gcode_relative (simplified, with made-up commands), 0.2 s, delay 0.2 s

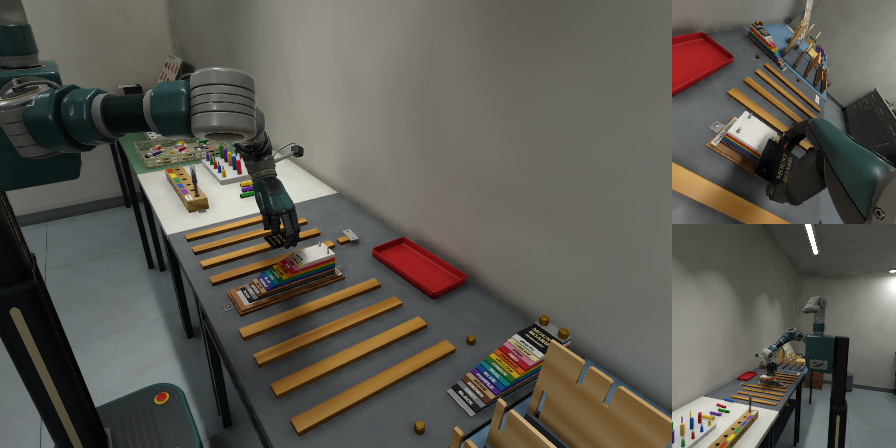R 462 -252 114, -1 -1 -100, -2 -100 1, 56, tips 15 10 125, 24 81 125, 7 81 125, -10 41 63, -21 39 58. Base. Camera 119 -1028 598, 47 75 -47, 85 -53 0

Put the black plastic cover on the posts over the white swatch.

G91 G1 X8.4 Y-9.5 Z-4.7 A0.0 B0.0 C0.0 S54.0
